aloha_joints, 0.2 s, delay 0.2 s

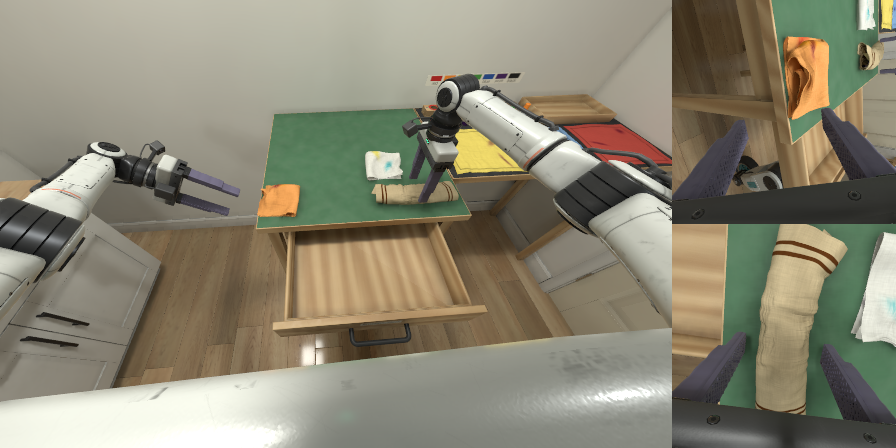R joints 69 32 -62 59 66 -94 -67, 592 -296 849, 0 0 -100, 100 -2 0, 86. L joints 67 25 -49 11 106 -95 -22, 587 250 847, -2 -80 -60, -1 -60 80, 85. Torso joints 362. Base. Head -6 54. Camera 143 -7 1321, 58 -6 -81, -10 -100 0
[1.177, 0.432, -0.860, 0.192, 1.850, -1.662, -0.392, 0.66, 1.197, 0.557, -1.084, 1.028, 1.156, -1.638, -1.171, 0.67, 0.362, 0.000, 0.000, 0.000, -0.098, 0.949]

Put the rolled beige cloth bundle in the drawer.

[1.196, 0.412, -0.876, 0.139, 1.850, -1.665, -0.416, 0.66, 1.189, 0.555, -1.086, 1.023, 1.154, -1.628, -1.173, 0.67, 0.363, 0.000, 0.000, 0.000, -0.101, 0.949]
